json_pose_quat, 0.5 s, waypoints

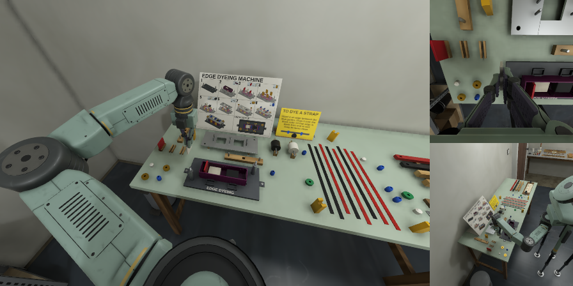R 705 30 117, -3 2 -100, -35 -94 -1, 5. Base. Camera 237 -12 552, 71 -11 -70, -15 -99 0
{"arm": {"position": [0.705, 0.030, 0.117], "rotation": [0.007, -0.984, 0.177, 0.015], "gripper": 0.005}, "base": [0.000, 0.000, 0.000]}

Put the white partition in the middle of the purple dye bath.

{"arm": {"position": [0.592, -0.096, 0.132], "rotation": [0.011, -0.983, 0.177, 0.044], "gripper": 0.000}}
